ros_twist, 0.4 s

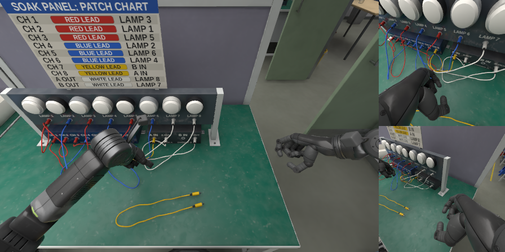R 348 -280 1028, -20 46 -86, 95 31 -6, 13, tips 17 27 106, 17 67 108, 6 44 74, -10 40 66, -21 39 59. L 398 147 945, 1 -50 -87, -66 -66 36, 13, tips 17 -27 106, 17 -67 108, 7 -44 74, -10 -40 66, -21 -39 60. Base. Head 0 47. Camera 70 -1 1485, 68 0 -73, 0 -100 0

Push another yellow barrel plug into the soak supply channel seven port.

right_twist: {linear: {x: 0.000, y: -0.001, z: 0.000}, angular: {x: 0.00, y: 0.00, z: 0.00}}
right_gripper: {position: 0.013}
right_thumb: {thumb_x: 0.000, thumb_y: 0.000, thumb_z: 0.000}
right_index: {index_x: 0.000, index_y: 0.000, index_z: 0.000}
right_middle: {middle_x: 0.000, middle_y: 0.000, middle_z: 0.000}
right_ring: {ring_x: 0.000, ring_y: 0.000, ring_z: 0.000}
right_little: {little_x: 0.000, little_y: 0.000, little_z: 0.000}
left_twist: {linear: {x: -0.069, y: -0.240, z: -0.030}, angular: {x: 0.24, y: -0.43, z: -0.70}}
left_gripper: {position: 0.013}
left_thumb: {thumb_x: 0.000, thumb_y: 0.000, thumb_z: 0.000}
left_index: {index_x: 0.000, index_y: 0.000, index_z: 0.000}
left_middle: {middle_x: 0.000, middle_y: 0.000, middle_z: 0.000}
left_ring: {ring_x: 0.000, ring_y: 0.000, ring_z: 0.000}
left_little: {little_x: 0.000, little_y: 0.000, little_z: 0.000}
cmd_vel: {linear: {x: 0.000, y: 0.000}, angular: {z: 0.000}}
head: {pan: 0.00, tilt: 0.00}
